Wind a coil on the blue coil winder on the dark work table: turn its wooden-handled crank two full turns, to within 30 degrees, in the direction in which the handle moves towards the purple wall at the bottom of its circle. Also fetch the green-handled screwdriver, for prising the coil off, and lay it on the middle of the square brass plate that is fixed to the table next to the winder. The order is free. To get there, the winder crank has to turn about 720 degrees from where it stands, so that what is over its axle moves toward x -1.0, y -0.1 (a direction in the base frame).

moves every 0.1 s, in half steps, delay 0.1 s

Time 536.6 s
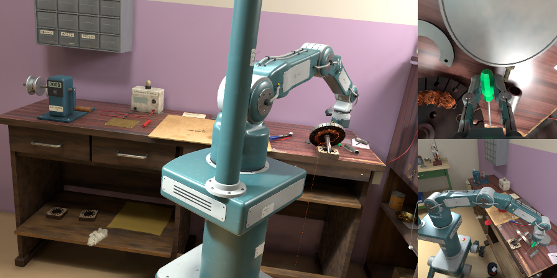C518 R639607599499600501596500527014

R511438499499494498500
R508426498500496500500
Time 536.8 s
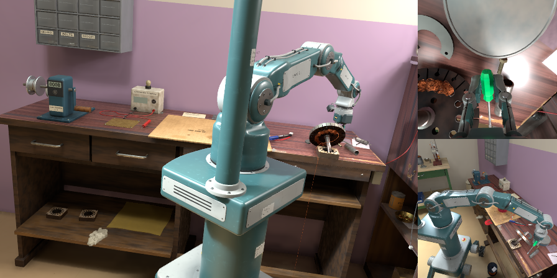C518 R641601599500600500596500530014

R504424498
R500436500500498500500
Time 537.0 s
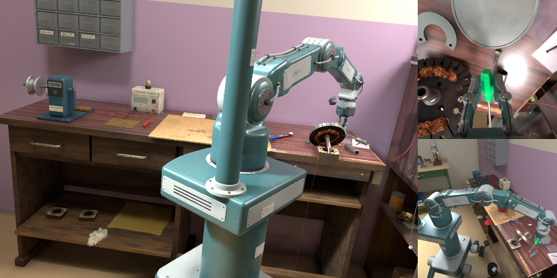C518 R642593599500600500595500531014

R499456498
R499476498
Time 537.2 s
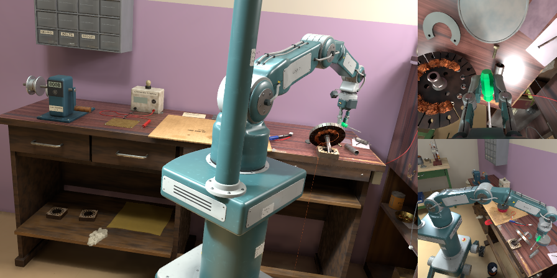C518 R642587599500600500595500531014

hold
hold
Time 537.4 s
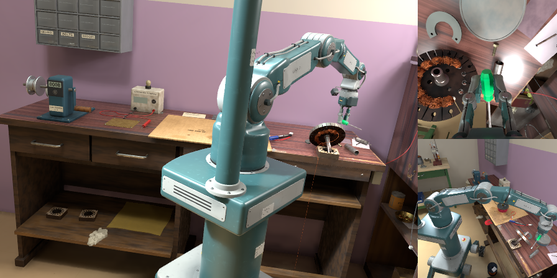C518 R642585599500600500595500531014

hold
R493478504500490500500
R483458511500478500500
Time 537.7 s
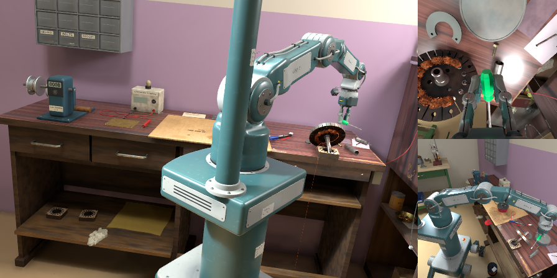C518 R642585599500600500595500531014

R469442519502466499500
R453440519500458500500
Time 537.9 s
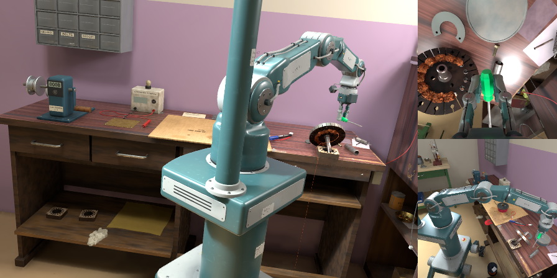C518 R640581601500600500592500539014

R431450515500452500500
R411468508500450500500
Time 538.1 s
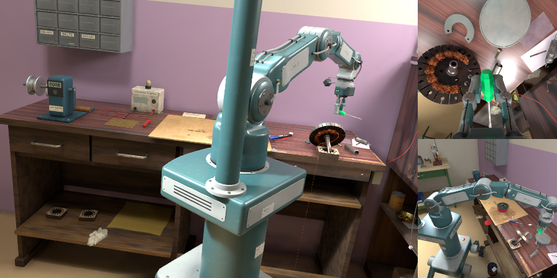C518 R636575603500600500585500553014

R398486501500452500500
R393498497500456500500
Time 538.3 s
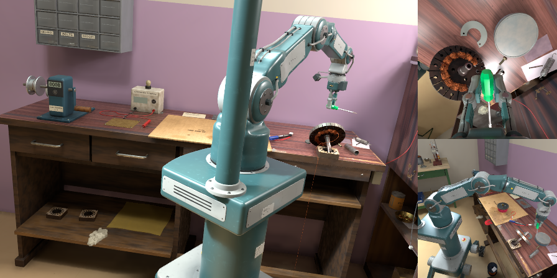C518 R626572604500600500573500568014

R391502496500456500500
R390502494500456500500
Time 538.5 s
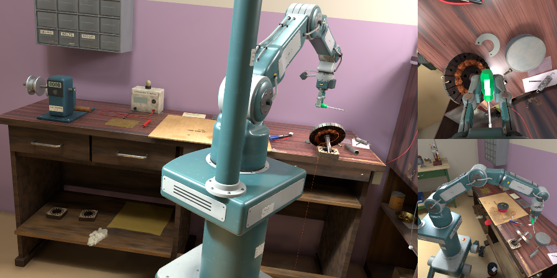C518 R615572604500600500560500580014

R390502494500456500500
R391502496499456503500
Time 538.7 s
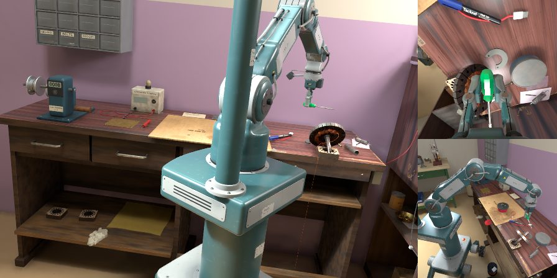C518 R602573604501600500545499589014

R391502496499456503500
R391502496500456500500
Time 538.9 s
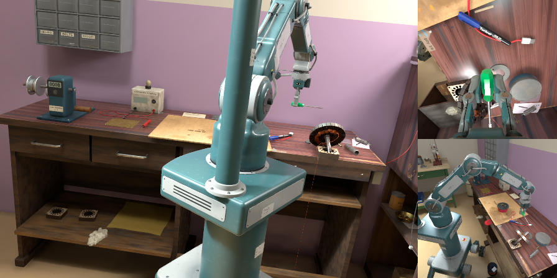C518 R590573604500600500530500596014

R391502496500456500500
R391502496500454500500
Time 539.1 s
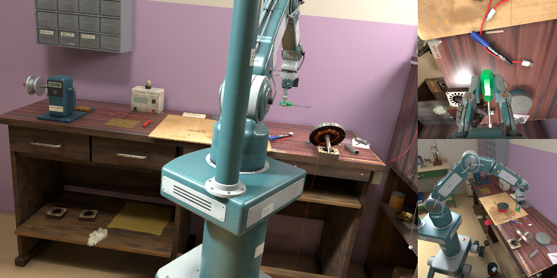C518 R578574604500600500513500599014

R392504495500454500500
R392504495501454502500
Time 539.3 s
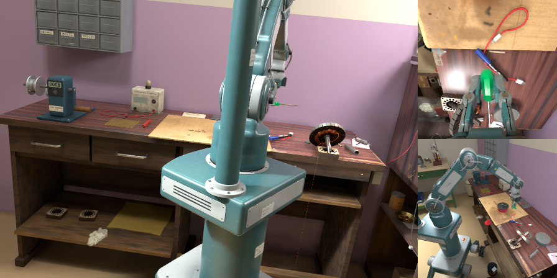C518 R566575604500600500495500600014

R391504496501454502500
R391504496500454500500
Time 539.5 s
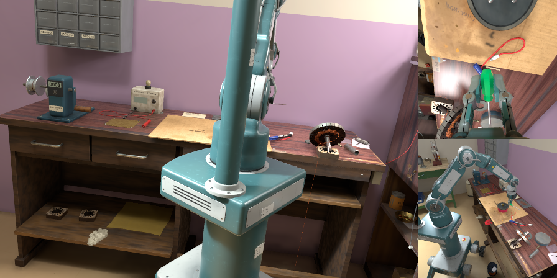C518 R554576603500600500478500597014

R392506495500452500500
R392506495501452502500
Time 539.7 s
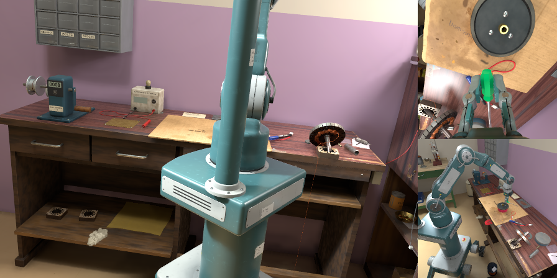C518 R542576603500600500461500592014

R391506496501452502500
R391508496500452500500
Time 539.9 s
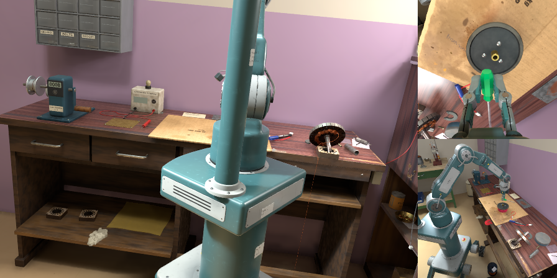C518 R530577603500600500444500583014

R392508495500450500500
R392508495500450500500
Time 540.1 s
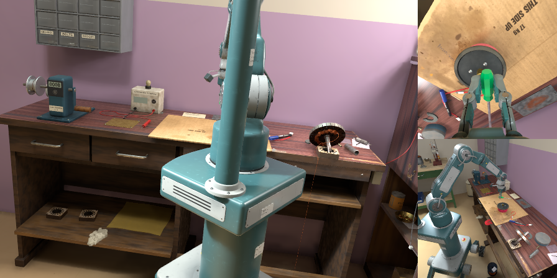C518 R518579603500600500430500571014

R393508497501450502500
R393508497501448502500
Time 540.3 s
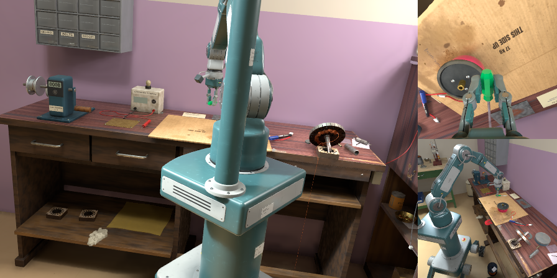C518 R506580603500600500417500556014

R395508496500448500500
R397508495500450500500
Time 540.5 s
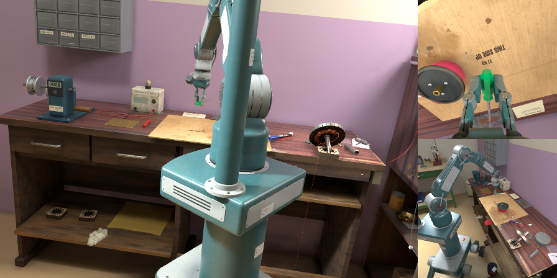C518 R494581603500600500408500539014

R398510496501450502500
R398510496501450502500
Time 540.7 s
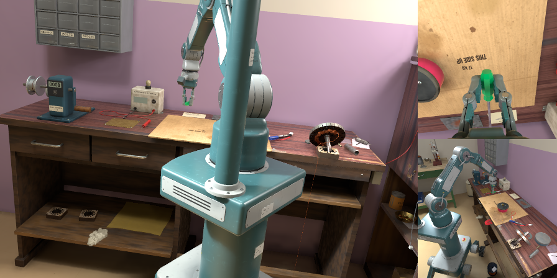C518 R483583603500600500402500520014

R398512496500450500500
R398512496500450500500
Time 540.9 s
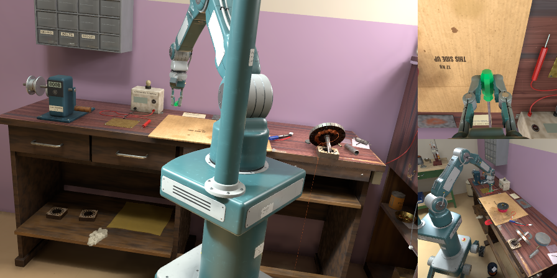C518 R471584603500600500400500501014

R399516498501452502500
R402520499501454502500
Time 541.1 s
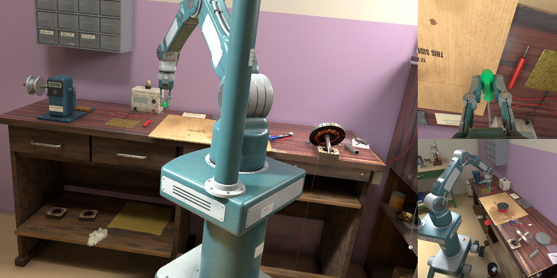C518 R460586603500600500402500482014

R407526501500458500500
R411532500500464500500
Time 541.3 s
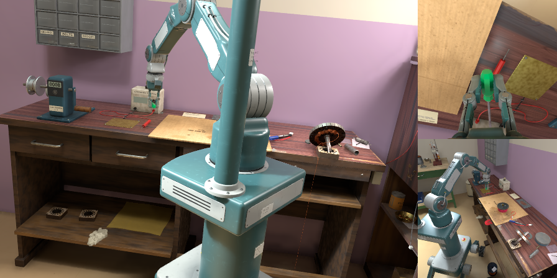C518 R449588604500600500407500464014

R417538502501468502500
R425538504501472502500
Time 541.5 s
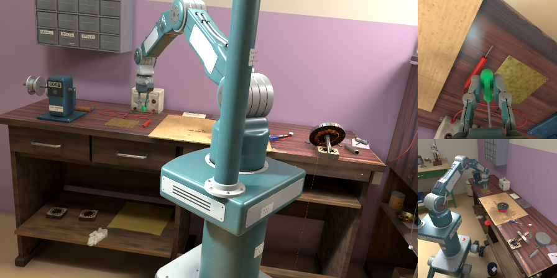C518 R439592604501600500413500451014

R443532504501480502500
R462524500501488502500
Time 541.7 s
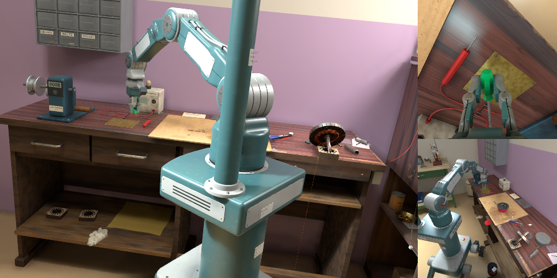C518 R430597605500600500419500442014

R482512501
hold
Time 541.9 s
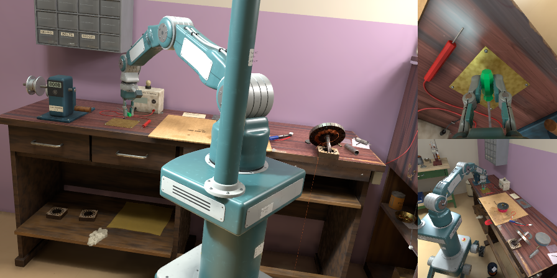C518 R425600605500600500422500438014

hold
hold
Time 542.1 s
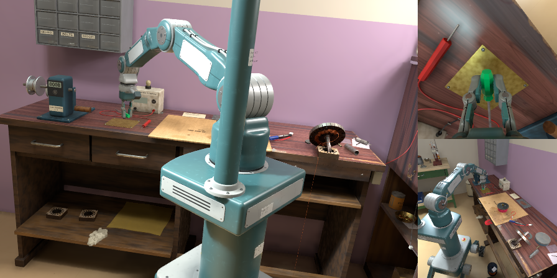C518 R424601605500600500422500438014

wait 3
R504496498
hold
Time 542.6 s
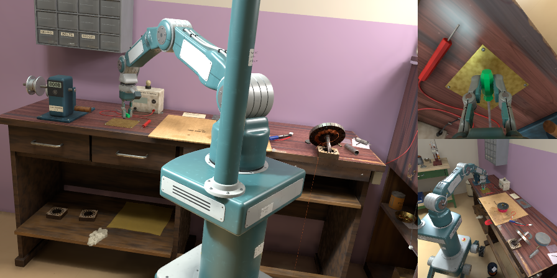C518 R424601605500600500422500438014

hold
R502496499
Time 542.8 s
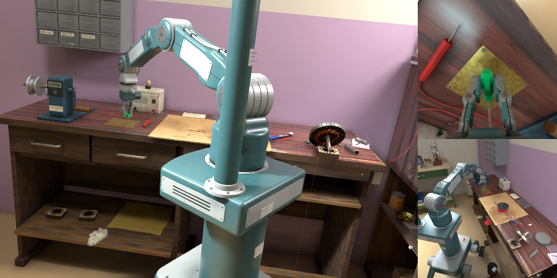C518 R425601605500600500422500438014

hold
R503504501
R503518501
R503528501
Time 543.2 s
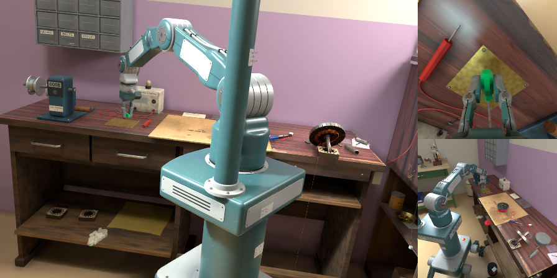C518 R425601605500600500422500438014

R503530501500498500500
R501526502
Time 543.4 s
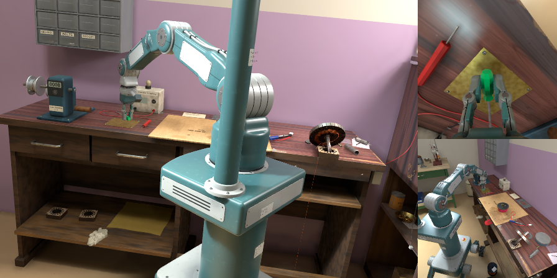C518 R425605605500600500422500438014

R503520501
R502512499
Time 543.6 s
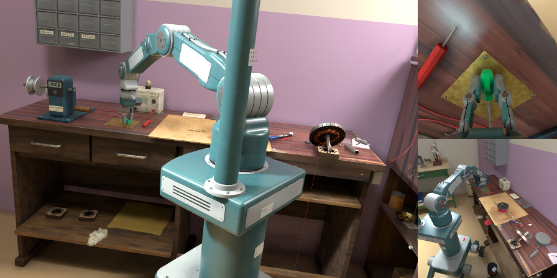C518 R425608606500600500422500437014

hold
hold
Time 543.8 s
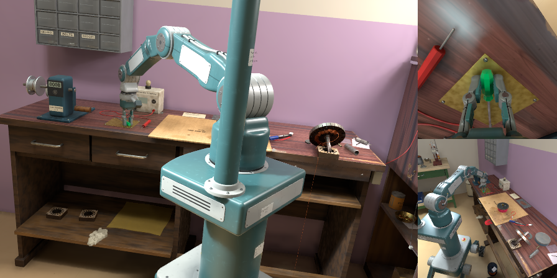C518 R425610606500600500422500437014

hold
R502498499500500500524
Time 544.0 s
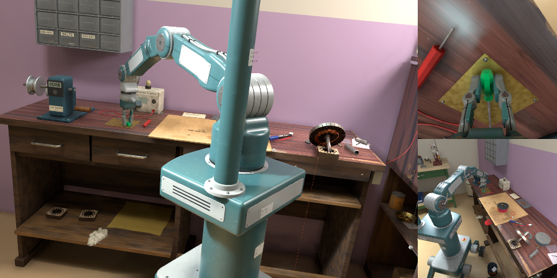C518 R425610606500600500422500437014

hold
hold
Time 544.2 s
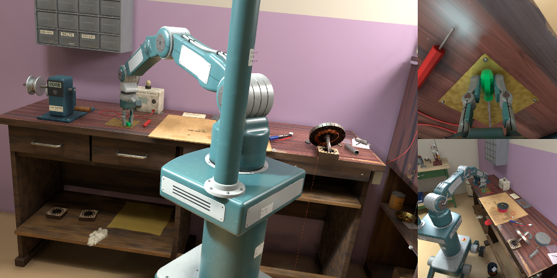C518 R425610606500600500422500437021

hold
hold
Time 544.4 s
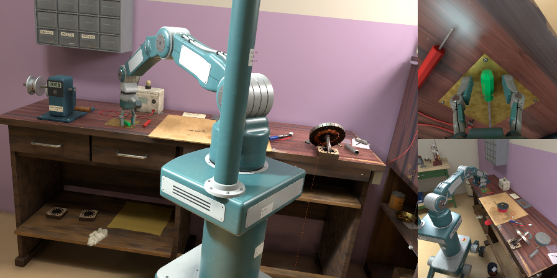C518 R425610606500600500422500437038

hold
R501486497
R501468497
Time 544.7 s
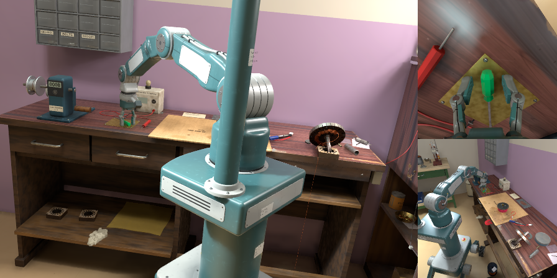C518 R425610606500600500422500437038

R503446496500500500504
R509424491
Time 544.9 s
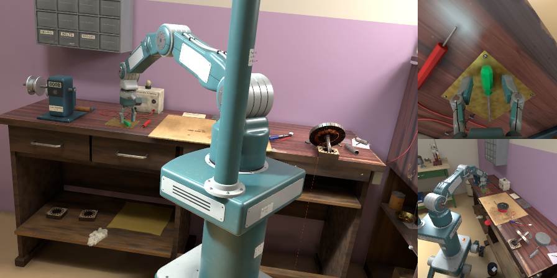C518 R425606606500600500422500437039

R518410479500500500512
R528410464
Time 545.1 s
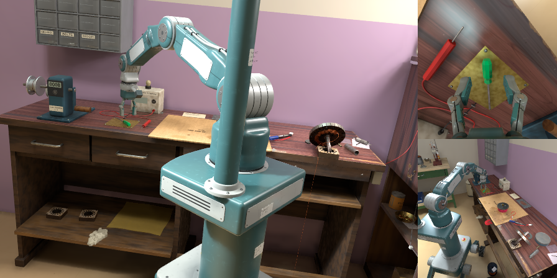C518 R426597604500600500422500437044

R535416456500500500516
R536422453
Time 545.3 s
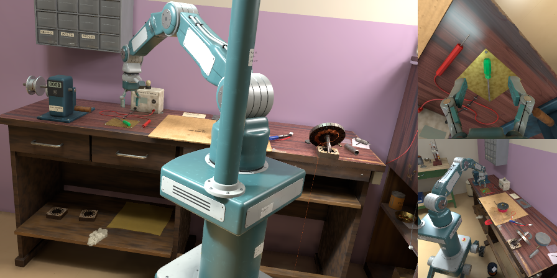C518 R429588600500600500422500437055

R531436460500500500511
R524454469
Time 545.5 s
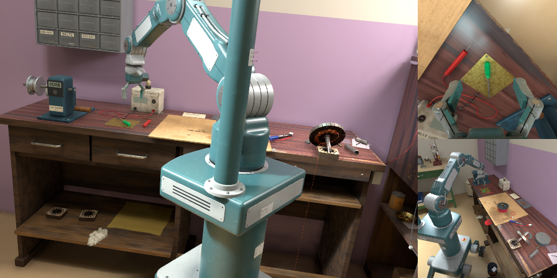C518 R433580595500600501422500437066

R515472481
R507486492
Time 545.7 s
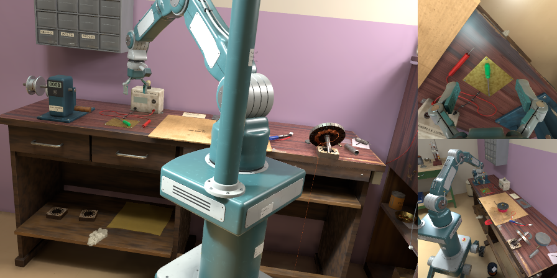C518 R435576592500600501422500437070

hold
hold
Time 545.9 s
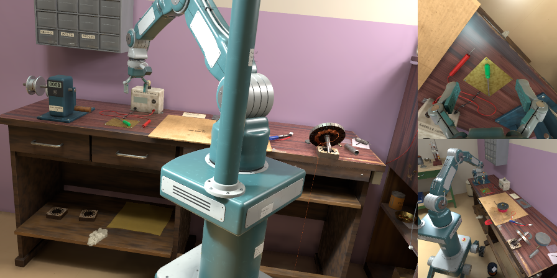C518 R436575592500600501422500437070

hold
hold
